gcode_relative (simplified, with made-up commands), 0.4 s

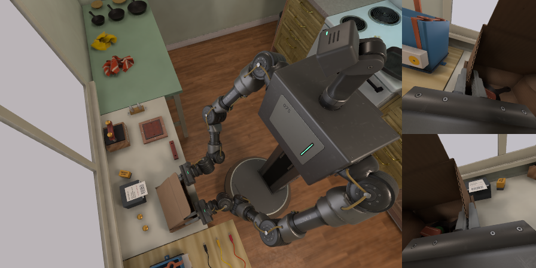R 609 -151 111, 98 -5 -20, -5 -100 -2, 2. L 611 59 112, 98 -2 -21, -2 -100 1, 13. Base. Camera 533 173 1220, -15 -42 -90, -90 42 -4

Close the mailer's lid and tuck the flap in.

T1 G91 G1 X0.0 Y0.0 Z0.0 A0.0 B0.0 C0.0 S0.0
T2 G91 G1 X-45.2 Y10.7 Z7.3 A1.0 B1.3 C-3.3 S13.4
